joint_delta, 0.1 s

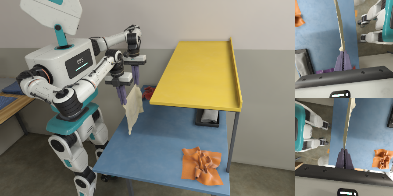R joints 90 21 -76 107 94 -98 -9, 384 -24 267, -1 9 -100, 99 10 0, 3. L joints 99 56 -85 126 102 -92 -13, 360 192 267, 2 -8 -100, -99 -11 -1, 2. Torso joints 408. Base. Camera 887 -815 841, -36 77 -52, 92 37 -9

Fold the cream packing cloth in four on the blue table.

R500500500500500500500503 L500500500500500500499498 B500500500
